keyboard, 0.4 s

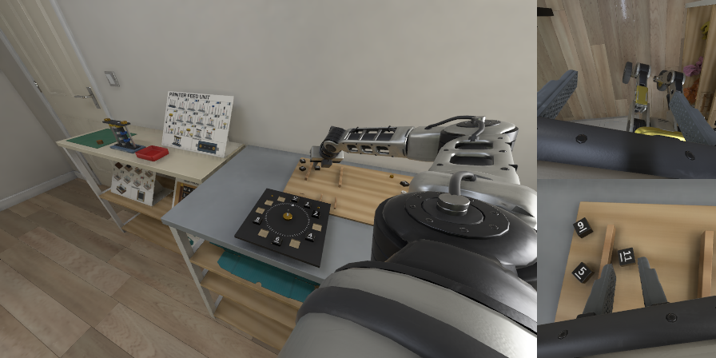R 216 373 657, 4 77 64, 100 0 -6, 28. L -425 107 -88, 0 100 0, 66 0 75, 110. Base. Head -49 34. Camera 425, 0 57 83, 100 0 0

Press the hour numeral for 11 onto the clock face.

R> d1 f17 w14
